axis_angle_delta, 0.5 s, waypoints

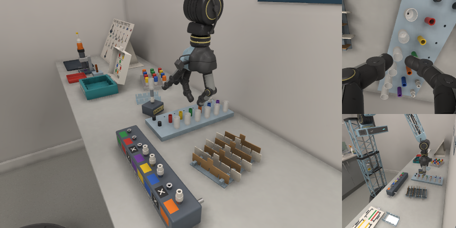R 761 -30 117, -2 3 -100, -30 95 4, 19, tips 0 -22 176, 30 122 159, 0 20 178, -30 125 157. Base. Camera 405 -584 434, 37 78 -50, 90 -44 -2

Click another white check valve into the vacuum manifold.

position: 9.7 10.4 -2.6; rotation: 0.02 -0.02 1.00 27.6; gripper: 1.9; thumb: 0.0 0.0 0.0; index: 0.0 0.3 -0.3; middle: 0.0 0.0 0.0; ring: 0.0 -0.1 0.1
base: 0.0 0.0 0.0
